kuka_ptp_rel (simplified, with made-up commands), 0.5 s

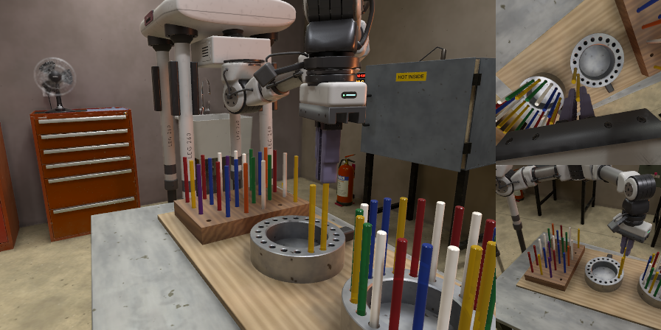R joints -17 104 90 65 77 96 59, 845 -181 170, 0 -1 -100, -95 31 0, 7. Torso joints 627. Base. Camera 1190 -480 289, -86 45 -23, 46 89 -2

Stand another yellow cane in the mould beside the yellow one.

PTP_REL {A1 -0.62, A2 -1.86, A3 1.11, A4 1.82, A5 1.13, A6 -2.12, A7 -0.79}
GRIP(0.5)
